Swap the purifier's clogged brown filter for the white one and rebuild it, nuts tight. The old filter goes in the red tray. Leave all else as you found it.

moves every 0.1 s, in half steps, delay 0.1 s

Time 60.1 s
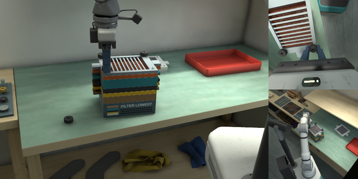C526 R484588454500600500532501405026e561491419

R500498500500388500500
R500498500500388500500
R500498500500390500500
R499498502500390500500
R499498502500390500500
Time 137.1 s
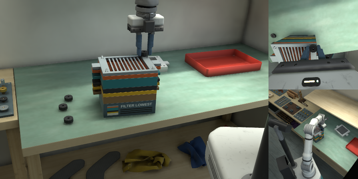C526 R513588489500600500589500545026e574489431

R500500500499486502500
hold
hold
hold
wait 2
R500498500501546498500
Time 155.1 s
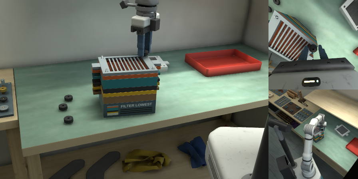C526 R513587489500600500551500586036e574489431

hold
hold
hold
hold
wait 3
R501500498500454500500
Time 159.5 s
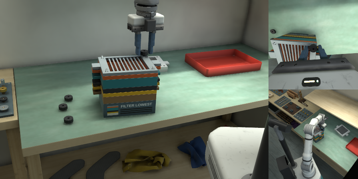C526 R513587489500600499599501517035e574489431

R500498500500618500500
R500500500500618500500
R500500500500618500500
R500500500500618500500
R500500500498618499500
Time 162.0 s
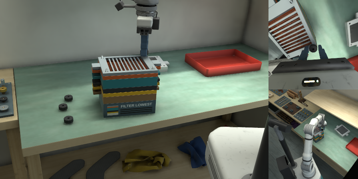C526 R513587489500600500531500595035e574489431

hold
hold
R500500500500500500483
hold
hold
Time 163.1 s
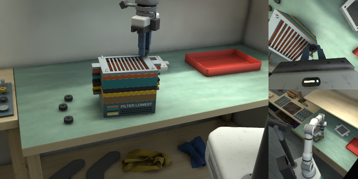C526 R513587489500600500534500594026e574489431

R500498500499388502500
R500498500501388502500
R500498500499388502500
R500498500499390502500
R500498500499390502500
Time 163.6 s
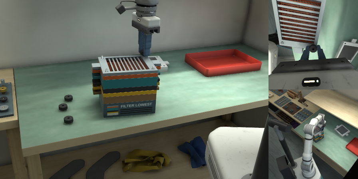C526 R513587489500600500440500580026e574489431

R500498500499388502500
R500498500499388502500
R500498500499388502500
R500498500499388502500
R500498500499388502500
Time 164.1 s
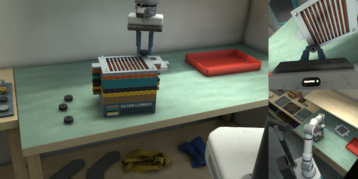C526 R513587489500600500400500494026e574489431

R500498500499390502500
R500498500499390502500
R500498500499388502500
R500498500499388502500
R500498500499396502500
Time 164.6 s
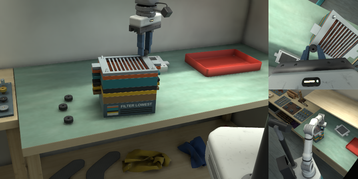C526 R513587489500600501450501414026e574489431

R500496500499432502500
R500496500
R500496500
hold
hold
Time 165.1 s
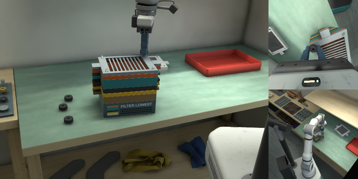C526 R513586489499600500487500401026e575489431

hold
R493476496500502500500
R480454491500506500500
R449454474500516500500
R421472461498526499500
R403488452498530499500
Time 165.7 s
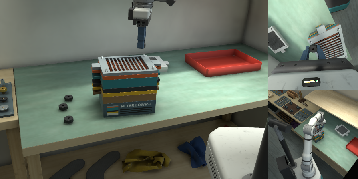C526 R506579486499600500479500402026e572489428

R401492451500532500500
R401498451500532500500
R401506453500532500500
R403516452500534500500
R406526450499534502500
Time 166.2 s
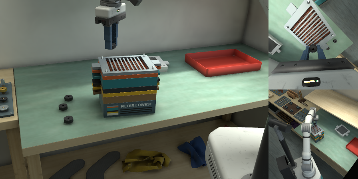C526 R481578473500600500452501412026e557497427

R413542452499534502500
R421558456499536502500
R430574459500534500500
R438582461500534500500
R442586462500532500500
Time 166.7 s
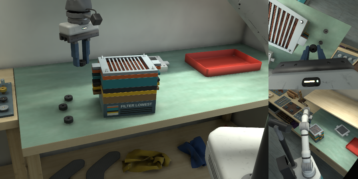C526 R460592462500600500428501431026e541510426

R444584462499532502500
R444586462499532502500
R446584463500532500500
R452576469500526500500
R463562476502520501500
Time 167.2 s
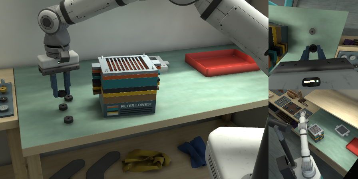C526 R446614452501600500411501454026e527526424

R477548484499514502500
R488540491499508502500
R495534497
R498530499500500500516
R500518500
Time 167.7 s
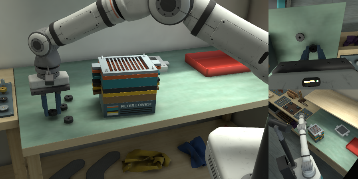C526 R441626449500600500408500462026e523533423

hold
hold
hold
hold
hold
hold
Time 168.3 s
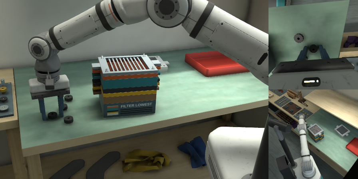C526 R441627449500600500408500462042e523533423

R502470501500504500500
R508440502500508500506
R521420508500520500500
R536420514498532499500
R543422518498538499500
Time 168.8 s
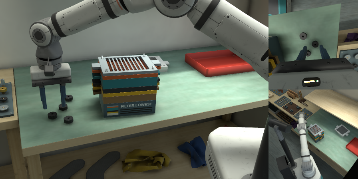C526 R445614451500600500403500475048e528524423

R545424516496540499500
R543428516496540499500
R543430516498540499500
R547432517498540499500
R549436517498540499500
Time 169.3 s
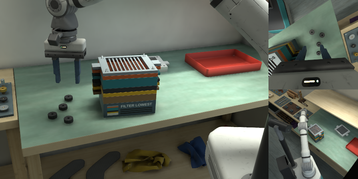C526 R457595455499600498401499510048e540510424

R553444520496540499500
R555450519498540499500
R561456520498540499500
R565464521498540499500
R569474522498540499500
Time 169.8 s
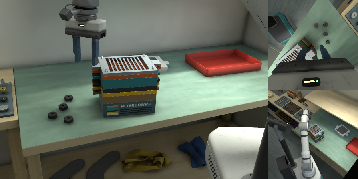C526 R472583460498600496411500545048e553498424

R572480523498540501500
R576486524498540501500
R578490525498540501500
R580494527498540499500
R582496528498540499500
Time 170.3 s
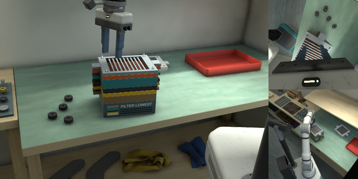C526 R491580466494600495432500573048e568489423

R582498526499540502500
R580502525499540502500
R580504525499540502500
R580508525498540499500
R576512524500538500500
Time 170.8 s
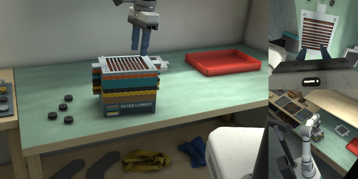C526 R512580473491600496462500593048e582483421

R567516522500534500500
R546524514500524500500
R525528509500512500500
R510520503500504500500
R504508501
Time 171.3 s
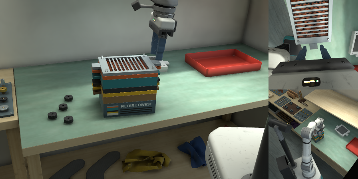C526 R522586476490599498480500598048e586482421

hold
hold
R500518500
R500536500
R499542502
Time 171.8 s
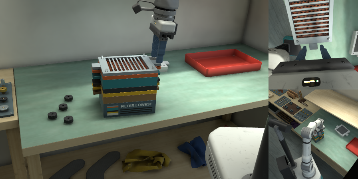C526 R523590476490599498480500598048e585483422

R499534502
R500520500
hold
hold
R500498500500500500460
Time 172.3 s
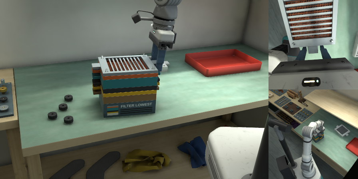C526 R523594477490599498480500598048e583484424

R500500500500500500460
R500500500500500500460
R500500500500500500462
hold
hold
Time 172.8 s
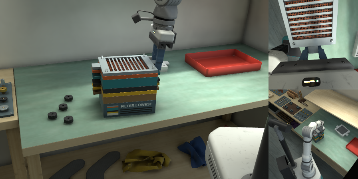C526 R523594477490599498480500598031e583484424

R500498500
R500488500
R500480500499500502500
R500482500
hold
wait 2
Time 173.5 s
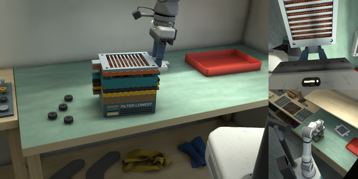C526 R523592477490599498480500598031e584483423

hold
R501472498
R501448498
R506430500
R520434503
R553454512
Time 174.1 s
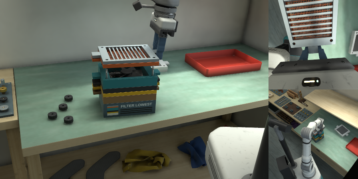C526 R524581477490599498480500598031e589481418

R587478517
R608494520
R612500523
R613506526
R613512528
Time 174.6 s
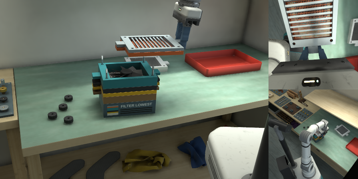C526 R547577481489599498480500598031e600478413

R610520531
R607526534
R598544536
R586562535
R562584533
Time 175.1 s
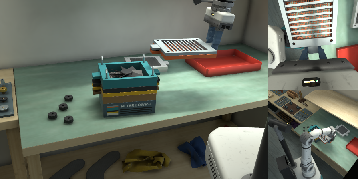C526 R574585490489599497480500598031e604479417

R539600531502502501500
R520612528
R510612525
R505602522
R503590519
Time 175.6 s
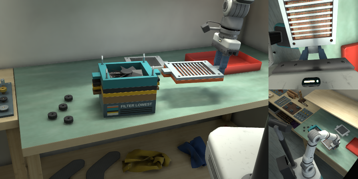C526 R582611497490599498481500598031e601486438

R501568513
R500548506
R501534502
R502528501500500500517
R500518500
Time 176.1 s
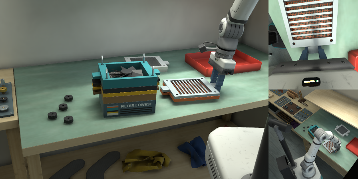C526 R582626499490599498481500598031e598491449

hold
hold
hold
hold
hold
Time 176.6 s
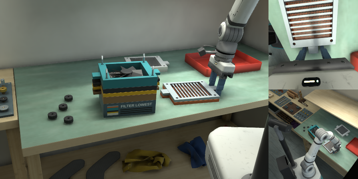C526 R582628499490599498481500598048e598492450

hold
R498470499
R492438498
R468420487
R438424475
R416432467
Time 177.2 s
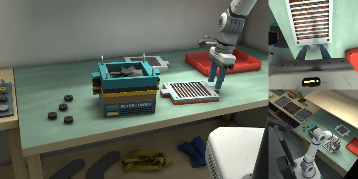C526 R578616498490599499481499598048e598486439

R406438463
R405444460498498499500
R402446462
R402446462
R402446462
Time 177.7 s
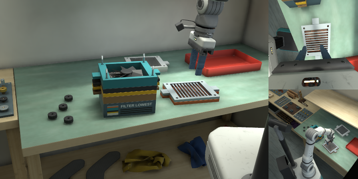C526 R554600488491600498480500598048e593482426

R403448460
R402450462
R406462465
R413478469499498502500
R439504480
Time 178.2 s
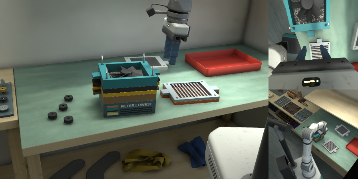C526 R529589479490600498480500598048e587482421

R468522489
R488520497
hold
hold
R502500501
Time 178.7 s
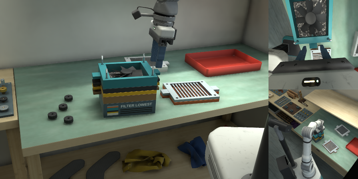C526 R523591476490599498479500598048e584483423

hold
hold
R500522500
R500542500
R500548500
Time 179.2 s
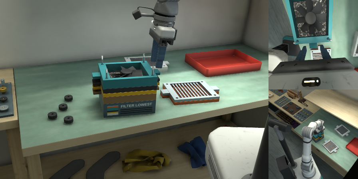C526 R523594477490599498479500598048e583484424

R500536500
R500520500
R500506500
hold
R501498498500500500460
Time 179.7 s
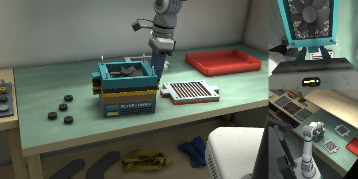C526 R523601477490599498479500598048e581485426

R500500500500500500460
R500500500500500500460
hold
R500500500500500500460
hold
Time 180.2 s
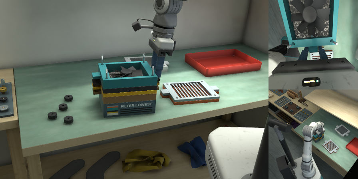C526 R523600477490599498479500598032e581485426

R500498500
R500488500
R500480500499500502500
R498482499
hold
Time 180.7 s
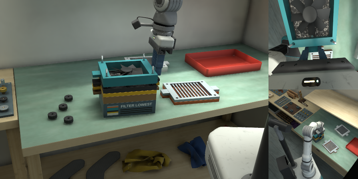C526 R523598477490599498479500598032e582484425

R500496500
hold
hold
hold
R498474499
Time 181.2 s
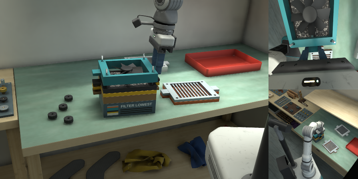C526 R523598477490599498479500598032e582484425

R501448498
R501430498499502504500
R500428500
R503428503
R514432504
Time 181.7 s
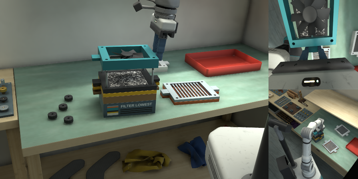C526 R523582477489599497480500598032e588481420

R544448512
R576470524
R597488532
R602498535
R604506536
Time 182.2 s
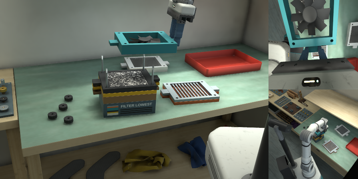C526 R542575483489599497480501598032e597479415

R606510538
R606516538
R602520537
R596536536
R588552534
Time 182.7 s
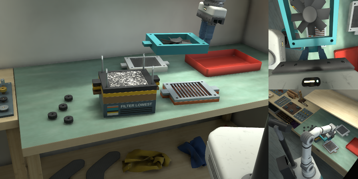C526 R568580492489599497480501598032e603479417

R571576529
R552592524
R534604519
R521604516
R513596512
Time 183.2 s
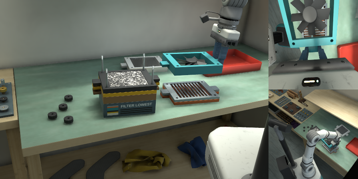C526 R580603498489599497480501598032e602483432

R511582507501500502500
R507560504
R503542503
R502532501
R502528501500500500516
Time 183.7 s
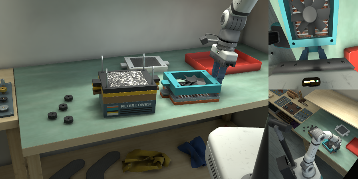C526 R582619500489599498480500598032e600488444

R500516500
R498504499
hold
hold
hold
R500472500
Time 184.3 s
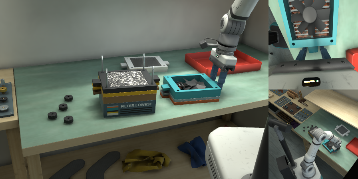C526 R582621499489599498480500598048e600489445

R494444498
R471430486
R441436474
R416448465
R404458462
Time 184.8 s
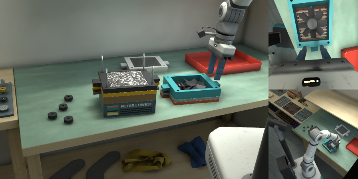C526 R574608496489599498480500598048e598484433

R401466459
R399470461500500500500
R399472461
R396472462500500500500
R398472463
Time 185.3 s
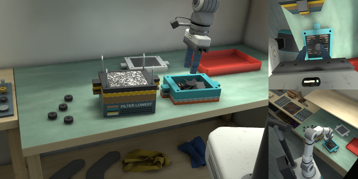C526 R548599486490599498480500598048e591482425

R400474463
R406484465
R415498469
R444516479
R471526490
